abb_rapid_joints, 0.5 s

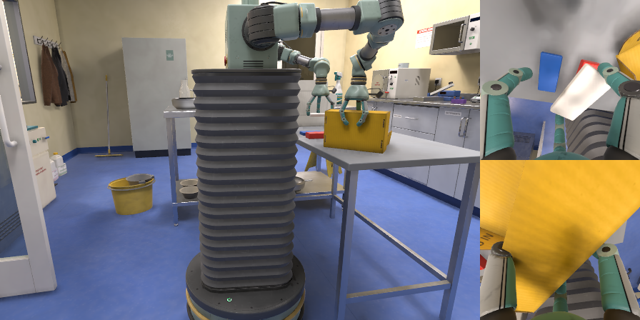R joints 96 9 -115 94 -106 80 9, 457 -5 919, -5 -4 -100, -64 -77 7, 46, tips 0 -36 147, 23 16 147, -23 16 147. L joints 96 64 -115 106 -117 84 -25, 446 380 924, 0 0 -100, 73 -68 0, 115, tips 0 72 146, 49 -28 147, -58 -35 146. Torso joints 423. Base. Camera -108 -1169 1071, 7 97 -25, 100 -8 -1
T_ROB_R: MoveAbsJ [95.9,8.6,-115.5,94.1,-105.7,80.3,8.9], vmax, fine, tool0;
T_ROB_R: g_MoveTo 45.7;
T_ROB_R: Set_thumb [0.0,-36.4,146.7];
T_ROB_R: Set_index [23.3,15.6,147.1];
T_ROB_R: Set_middle [-23.4,15.7,146.7];
T_ROB_L: MoveAbsJ [96.4,63.7,-115.0,106.1,-117.0,83.5,-25.0], vmax, fine, tool0;
T_ROB_L: g_MoveTo 114.8;
T_ROB_L: Set_thumb [0.0,71.9,146.3];
T_ROB_L: Set_index [48.9,-28.2,147.4];
T_ROB_L: Set_middle [-58.3,-34.7,146.3];
Set_torso [422.8];
Set_base [0.0,0.0,0.0];

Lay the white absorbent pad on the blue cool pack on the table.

T_ROB_R: MoveAbsJ [95.8,8.7,-115.5,94.0,-105.8,80.2,8.8], vmax, fine, tool0;
T_ROB_R: g_MoveTo 42.6;
T_ROB_R: Set_thumb [0.0,-34.9,146.7];
T_ROB_R: Set_index [21.9,12.8,146.1];
T_ROB_R: Set_middle [-23.2,13.3,146.3];
T_ROB_L: MoveAbsJ [91.1,71.4,-114.7,105.2,-119.2,79.5,-12.2], vmax, fine, tool0;
T_ROB_L: g_MoveTo 99.7;
T_ROB_L: Set_thumb [1.0,65.5,147.5];
T_ROB_L: Set_index [49.2,-28.5,147.4];
T_ROB_L: Set_middle [-52.5,-26.3,147.4];
